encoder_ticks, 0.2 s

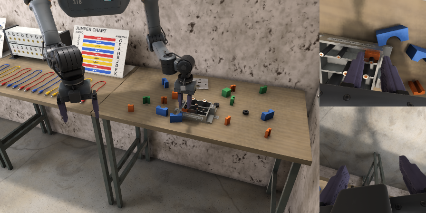R joints 31 -11 -12 81 -7 -114 22, 565 -80 259, 0 0 -100, 0 -100 0, 94. L joints -15 6 3 109 58 -98 88, 307 361 80, 0 0 -100, -54 -84 0, 32. Torso joints 710. Base. Camera 1351 55 775, -83 14 -55, 19 98 -3
2397,1928,1910,2973,1970,755,2299,94,1879,2116,2087,3284,2703,937,3054,32,710,0,0,2048

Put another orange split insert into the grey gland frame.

2395,1928,1910,2975,1970,755,2299,94,1849,2136,2030,3318,2724,935,3115,45,710,0,0,2048
